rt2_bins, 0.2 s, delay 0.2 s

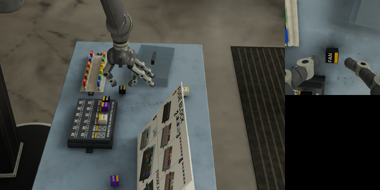R 543 -185 916, 0 0 -100, 100 -5 0, 46, tips 0 -35 176, 30 124 157, 0 34 178, -30 124 157. Camera 574 -1607 2027, 3 77 -64, 100 -4 0

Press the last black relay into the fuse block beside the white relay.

0 128 128 120 128 128 130 178 128 128 128 128 128 128 128 128 128 128 128 128
